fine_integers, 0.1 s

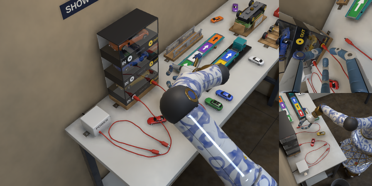R 652 -163 112, 79 15 -59, -58 -10 -81, 26, tips 0 -21 146, 18 10 147, -18 11 147. Base. Camera -7 395 955, 58 -35 -73, -57 -82 -6
65235,-16257,11162,-17737,14815,-7459,2560,0,-2054,14641,1822,1031,14664,-1801,1064,14663,0,0,0

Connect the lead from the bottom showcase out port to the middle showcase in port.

62806,-19863,11353,-18029,15909,-7098,2551,0,-2098,14670,1817,1017,14669,-1793,1049,14667,9,3,3
